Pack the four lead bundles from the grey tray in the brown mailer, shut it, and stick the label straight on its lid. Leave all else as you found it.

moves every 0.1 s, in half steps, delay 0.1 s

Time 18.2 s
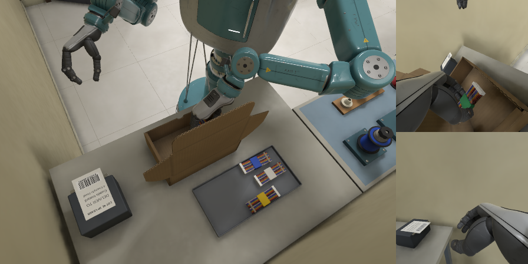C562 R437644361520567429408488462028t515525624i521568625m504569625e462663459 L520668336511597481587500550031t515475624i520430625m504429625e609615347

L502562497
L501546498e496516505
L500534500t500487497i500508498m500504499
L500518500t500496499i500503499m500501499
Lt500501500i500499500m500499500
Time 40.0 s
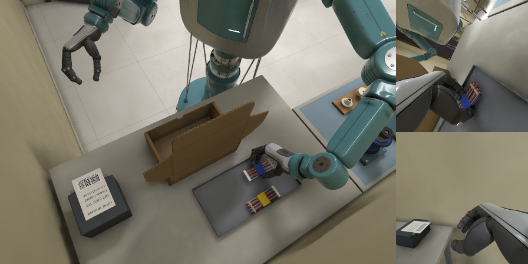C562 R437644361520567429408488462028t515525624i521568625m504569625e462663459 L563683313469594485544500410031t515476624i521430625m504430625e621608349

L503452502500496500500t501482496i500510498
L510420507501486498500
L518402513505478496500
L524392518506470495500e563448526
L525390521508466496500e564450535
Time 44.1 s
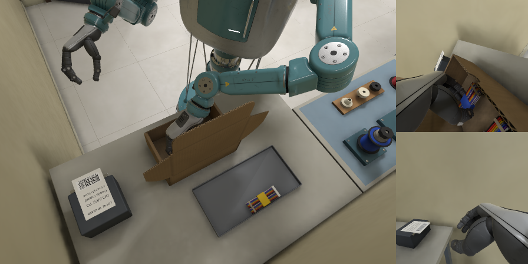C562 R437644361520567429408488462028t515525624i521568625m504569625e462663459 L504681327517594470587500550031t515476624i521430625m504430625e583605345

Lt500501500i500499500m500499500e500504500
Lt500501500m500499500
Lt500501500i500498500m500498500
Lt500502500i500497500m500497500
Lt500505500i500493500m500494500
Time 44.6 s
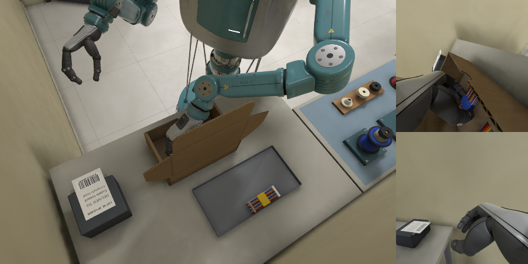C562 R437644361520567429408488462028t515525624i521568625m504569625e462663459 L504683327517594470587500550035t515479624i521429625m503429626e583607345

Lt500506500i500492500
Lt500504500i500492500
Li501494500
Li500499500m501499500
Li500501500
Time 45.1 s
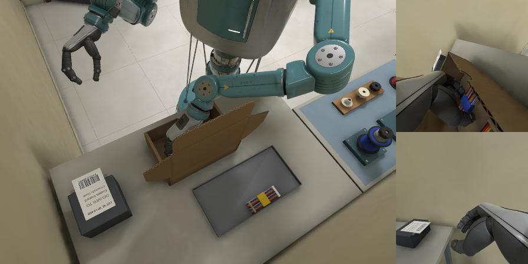C562 R437644361520567429408488462028t515525624i521568625m504569625e462663459 L504683326517594470587500550048t515484624i521420625m504423626e583607345

Li500502500
Li500502500
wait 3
L500492500
L500482500
L500468500i500501500
L500456500
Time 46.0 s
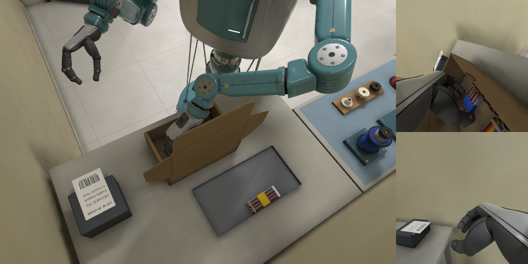C562 R437644361520567429408488462028t515525624i521568625m504569625e462663459 L504681327517594470587500550047t515484624i521422625m504422626e583606344

L501444498502500501500
L503434500t500503500i500498500m500497499e514456495
L508422503500506500500e521446495
L514410508498514499500m500498500e535442496
L526404512497522500500e554440498
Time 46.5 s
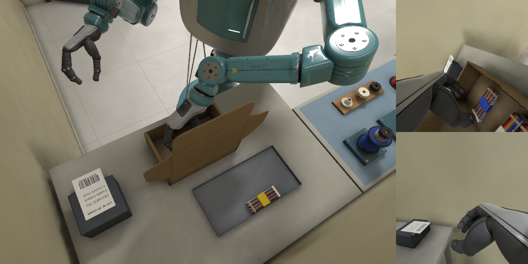C562 R437644361520567429408488462028t515525624i521568625m504569625e462663459 L505664327516594470588500547051t515486624i521421625m504420625e587596343

L535400516497530500500i500499500e569440501
L541400518497534500500e578438508
L544400518497536500500
L545398516497536500500
L547402514497536498500
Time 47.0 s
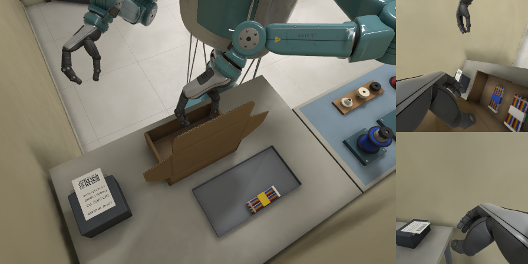C562 R437644361520567429408488462028t515525624i521568625m504569625e462663459 L514638331506593464598502520052t515487624i521420625m504420625e604581345

L550402510497534498500
L554404508497532498500
L560406499497530498500
L563410492497528498500
L571420478497522498500
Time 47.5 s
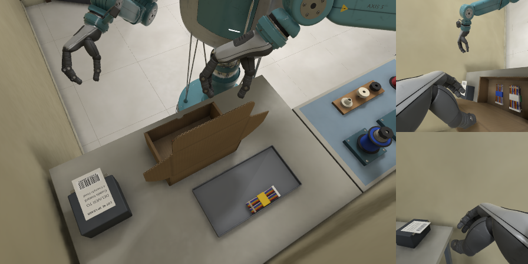C562 R437644361520567429408488462028t515525624i521568625m504569625e462663459 L528613333496592460600501491052t515487624i521420625m504420625e624573351

L576434464497516498500e553500529
L580464449497514498500
L579496439498514496500
L570534435499518494500
L557562435501522496500
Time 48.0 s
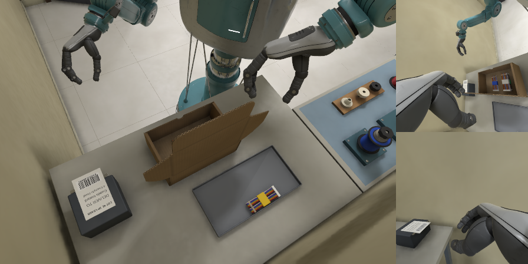C562 R437644361520567429408488462028t515525624i521568625m504569625e462663459 L548603321491591459597499476052t515487624i521420625m504420625e637576358

L544582443502526497500
L535592449502530497500
L529598454502534497500e488528486
L524600458502536497500e475526479
L520600460502536497500e468528476
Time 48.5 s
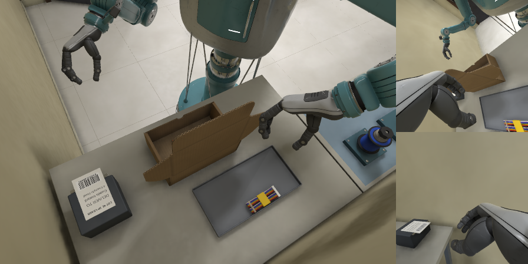C562 R437644361520567429408488462028t515525624i521568625m504569625e462663459 L558626308483592465587497451052t515487624i521420625m504420625e639586357

L516600465504536498500e457534471
L514598468504536498500e450536470
L513596469503536500500e441538469
L511594471503536500500
L509590472503534500500
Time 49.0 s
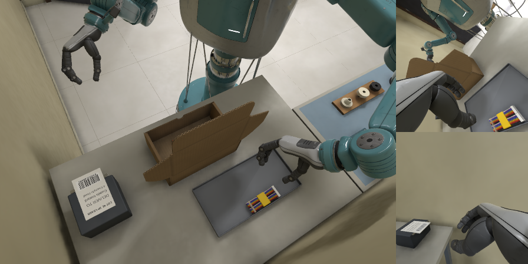C562 R437644361520567429408488462028t515525624i521568625m504569625e462663459 L561651300474593476567499426052t515487624i521420625m504420625e627595350

L507574478503528500500
L505552484501520498500
L504528491498510499500
L502510497498504499500
hold
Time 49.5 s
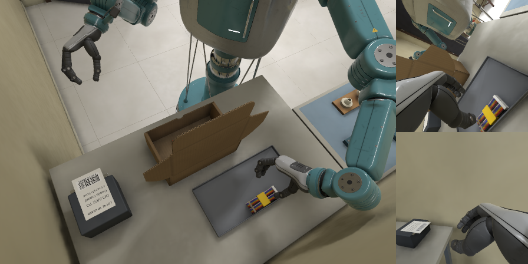C562 R437644361520567429408488462028t515525624i521568625m504569625e462663459 L562666296470594483551501414052t515487624i521420625m504420625e610604345

hold
hold
L497514498t501498500i500501500m500501500
L495530496t501492499i500505500m500503499
L492544497t500498500i500502500m500502500
L494546495t500494500i500504500m500503500
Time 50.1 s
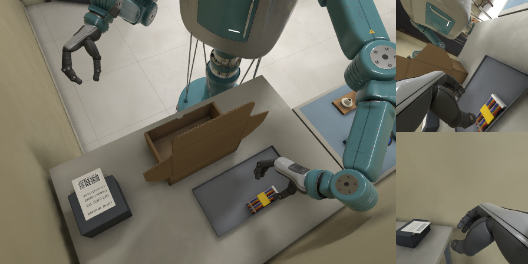C562 R437644361520567429408488462028t515525624i521568625m504569625e462663459 L562668295470594483551500414049t515485624i521421625m504421625e607606345

L495542496t500501500i500500501m500501500
L497538498t500501500i500500501
L497534498500500497500i500499500
L497526498
L497516500
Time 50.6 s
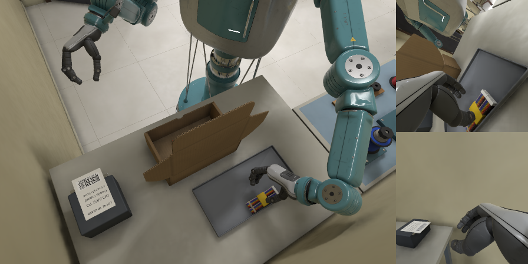C562 R437644361520567429408488462028t515525624i521568625m504569625e462663459 L561679295471594483551500414045t515483624i521423626m504423625e597613345

hold
L493506510
L487504521
L485504531e566484501
L485502531502500501500t503497500e549484501
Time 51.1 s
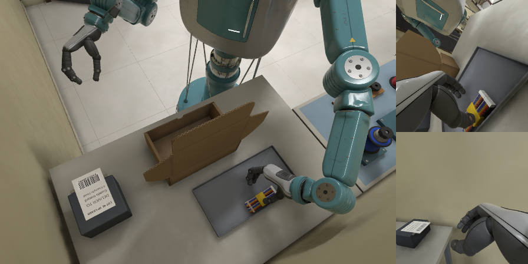C562 R437644361520567429408488462028t515525624i521568625m504569625e462663459 L559681296472594482551499414048t513486624i521423625m504423625e601613345

L489496522
L498490506
L511486481t502497500
L519490464t500499500
L515506473t499500500
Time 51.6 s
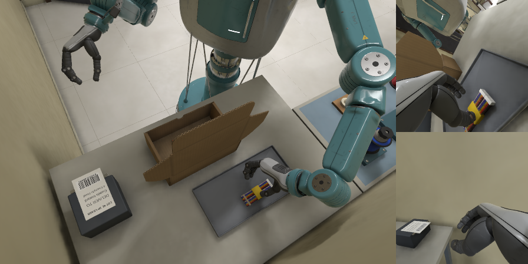C562 R437644361520567429408488462028t515525624i521568625m504569625e462664459 L558679298471594482551499414045t516483624i521423625m504423625e606610345

L506522489
L502524497
L500520500e461518506
L500512500
hold
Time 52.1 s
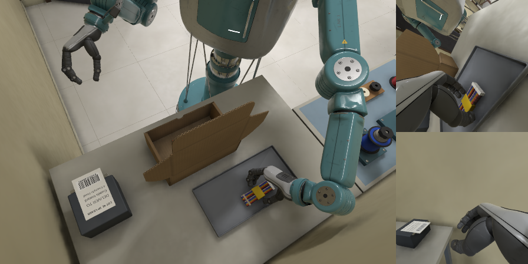C562 R437644361520567429408488462028t515525624i521568625m504569625e462663459 L560683295471594483551500414045t515483624i521423625m504423625e594615346

hold
Lt500498500i500503500m500502500
Lt500492500i500508500m500508500
Lt500498500i500501500m499500500
Lt501490499i500506499m500502500
Lt501481495i500512497m500505498
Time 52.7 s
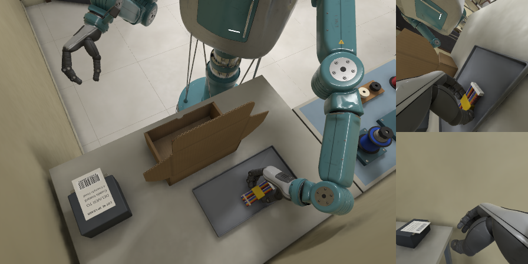C562 R437644361520567429408488462028t515525624i521568625m504569625e462663459 L560683295471594483551500414036t515479624i521427625m504428625e593616346

Lt502474493i500517496m500510498
Lt501485497i500512498m500506499
Lt501486497m500506499
hold
Lt501484496
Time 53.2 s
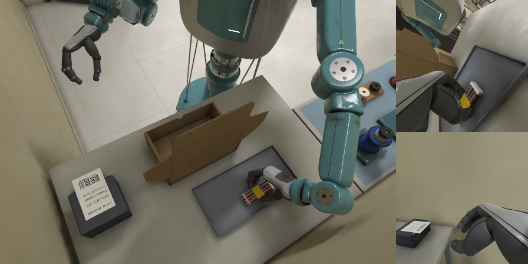C562 R437644361520567429408488462028t515525624i521568625m504569625e462663459 L560683295471594483551500414031t515475624i521429625m504428625e593616346

hold
Lt502483495i500512497
Lt502482495
Lt502480494i500515496m500508498
L500490500
L499468502500498500500t502479494
L501446508500494500500i499515496
L506434519502486501500t502478494i499516496e605446503
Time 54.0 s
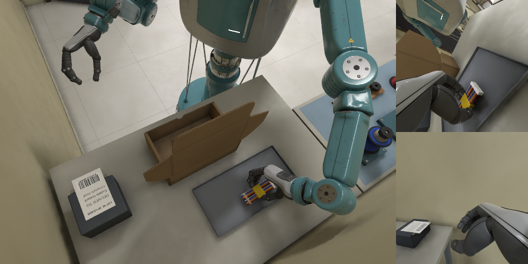C562 R437644361520567429408488462028t515525624i521568625m504569625e462663459 L560679295472594482552500415030t515474624i521429625m504429625e598613345

L507430528504482501500
L507422538504476501500t502476492i499517495m501509497
L506410546504470501500
L509402556506466499500
L508402560506466499500e587450544
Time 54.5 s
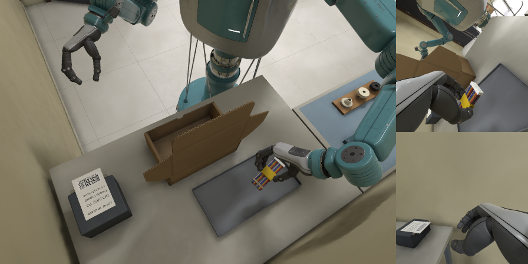C562 R437644361520567429408488462028t515525624i521568625m504569625e462663459 L562658304476595479570501428030t515474624i520430625m504429625e625600349

L504404562506464499500
L499408566507464498500
L493412570508464496500
L488416573506464495500
L478426581505464494500
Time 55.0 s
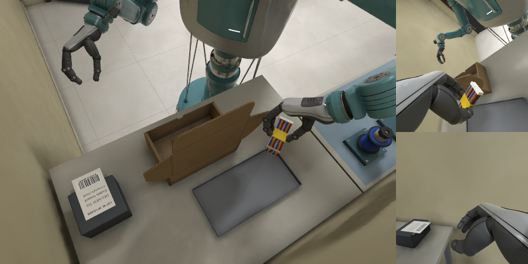C562 R437644361520567429408488462028t515525624i521568625m504569625e462663459 L563634321486596476589501455030t515474624i520430625m504429625e644590360

L466440587503466492500
L447464585503466492500
L429488579502468491500
L412514562499468492500e438462457
L403536538496468495500
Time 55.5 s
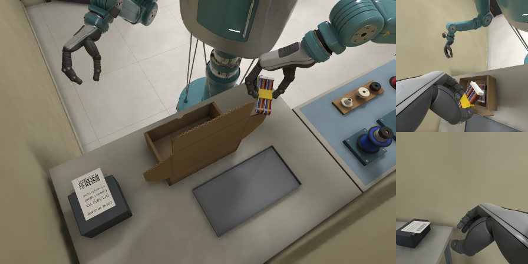C562 R437644361520567429408488462028t515525624i521568625m504569625e462663459 L550624341501597475598494483030t515474624i520430625m504429625e644585361

L402548512494466498500
L403556493493464500500
L406558476493462502500
L409562465495460504500
L413562456494460505500
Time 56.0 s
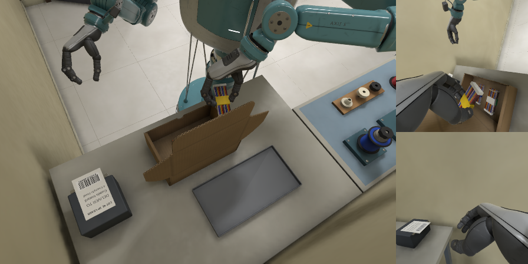C562 R437644361520567429408488462028t515525624i521568625m504569625e462663459 L526637341511595471599493515030t515474624i520430625m504429625e618579348

L416564453492462504500e393526481
L421566452494464505500
L426568453492464507500
L445566460494472505500
L469558475498484503500
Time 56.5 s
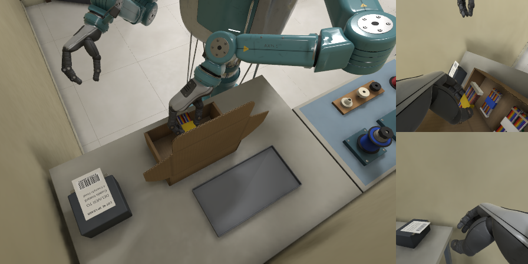C562 R437644361520567429408488462028t515525624i521568625m504569625e462663459 L505653330517594470589499545030t515474624i520430625m504429625e591587343

L489540487
hold
hold
hold
L501518498500498500500
